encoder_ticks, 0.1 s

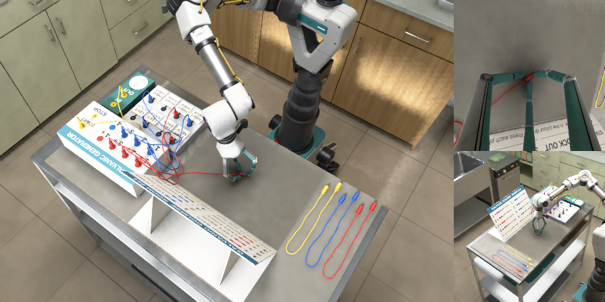R joints 119 10 -116 94 127 -61 1, 552 106 29, -15 20 -97, 40 91 13, 22, tips 0 -18 200, 15 9 199, -15 9 199. Torso joints 274. Base. Camera 1078 501 1157, -41 -36 -84, -67 74 1
3407,2165,730,3112,3491,1356,2059,22,0,-18,200,15,9,199,-15,9,199,274,0,0,2048

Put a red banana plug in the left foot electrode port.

3402,2160,729,3113,3485,1362,2062,23,0,-19,199,16,9,200,-16,9,200,274,0,0,2048
